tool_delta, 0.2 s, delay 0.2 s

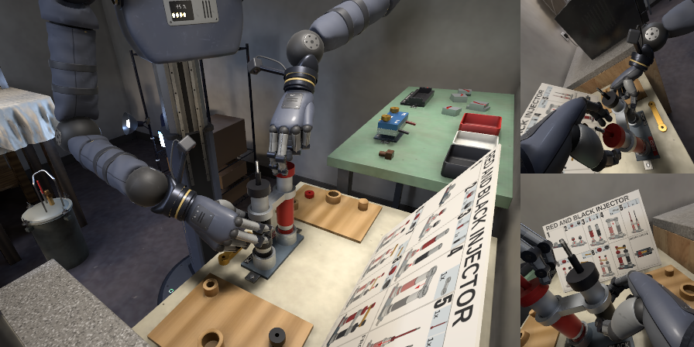R -24 369 471, 69 58 43, 53 0 -85, 31, tips 15 24 124, 24 70 126, 6 70 125, -10 40 65, -21 39 58. L 33 268 544, 0 100 0, 34 0 94, 47, tips 14 -15 125, 24 -78 126, 6 -77 126, -10 -43 57, -22 -41 52. Base. Camera 475, -3 47 88, 100 6 0

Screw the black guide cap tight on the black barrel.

R498500501500500500484t505539483i497477492m499479491r500500496l501500497 L501500451500500500506t500503500i500496500m500497500r500502507l501502507
